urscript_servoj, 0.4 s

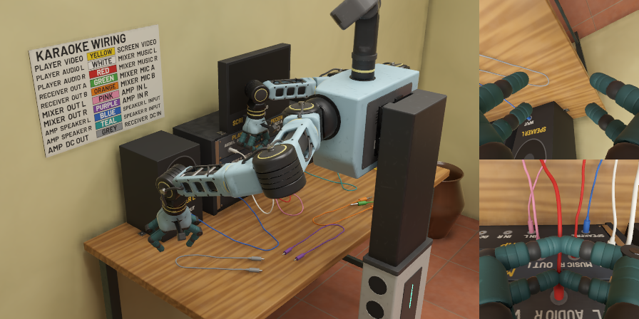R joints 71 25 -79 91 70 -91 -26, 484 -66 211, 5 0 -100, 1 100 0, 0, tips 19 -4 109, 19 6 110, -19 7 107, -19 -7 107. L joints 84 122 -106 120 94 -55 -127, 288 486 192, 27 -16 -95, 51 86 0, 57, tips 19 36 119, 19 -37 119, -19 -37 119, -19 36 119. Torso joints 814. Base. Camera -705 1323 1015, 61 -67 -41, -74 -67 -1
servoj([1.2396, 0.4443, -1.3803, 1.5959, 1.2284, -1.5947, -0.4512]) # right
rq_move(255) # right
set_thumb([0.019, -0.004, 0.109]) # right
set_index([0.019, 0.006, 0.110]) # right
set_middle([-0.019, 0.007, 0.107]) # right
set_ring([-0.019, -0.007, 0.107]) # right
servoj([1.4659, 2.1305, -1.8464, 2.0872, 1.6338, -0.9678, -2.2215]) # left
rq_move(125) # left
set_thumb([0.019, 0.036, 0.119]) # left
set_index([0.019, -0.037, 0.119]) # left
set_middle([-0.019, -0.037, 0.119]) # left
set_ring([-0.019, 0.036, 0.119]) # left
set_torso([0.814])
set_base([0.000, 0.000, 0.0000])

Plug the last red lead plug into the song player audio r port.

servoj([1.2469, 0.4235, -1.3769, 1.5417, 1.2295, -1.5895, -0.4813]) # right
set_thumb([0.019, 0.010, 0.097]) # right
set_index([0.019, -0.014, 0.090]) # right
set_middle([-0.019, -0.006, 0.094]) # right
set_ring([-0.019, 0.006, 0.095]) # right
servoj([1.4665, 2.1184, -1.8476, 2.0792, 1.6336, -0.9683, -2.2167]) # left
rq_move(124) # left
set_thumb([0.019, 0.037, 0.119]) # left
set_base([0.000, 0.000, -0.0001])
